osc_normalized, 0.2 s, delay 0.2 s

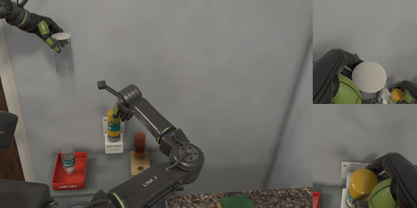R 601 -176 243, 5 40 -92, 99 -14 0, 42, tips 16 17 124, 21 75 125, 4 73 125, -12 68 122, -27 70 109. L 566 -10 540, 2 -58 -82, -100 -4 0, 51, tips 15 -12 124, 21 -79 125, 4 -78 125, -13 -70 122, -27 -72 109. Camera -377 -402 926, 85 6 -52, 10 -99 4

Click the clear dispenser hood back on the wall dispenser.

[0.001, -0.004, 0.008, 0.000, 0.000, 0.000, -0.14, 0.002, -0.044, 0.001, 0.001, 0.048, 0.000, 0.000, 0.044, -0.001, 0.000, 0.061, 0.000, 0.000, 0.058, 0.000, 0.000, 0.000, 0.000, 0.000, 0.000, 0.000, 0.24, 0.000, 0.000, 0.000, 0.000, 0.000, 0.000, 0.000, 0.000, 0.000, 0.000, 0.000, 0.000, 0.000, 0.000, 0.000]
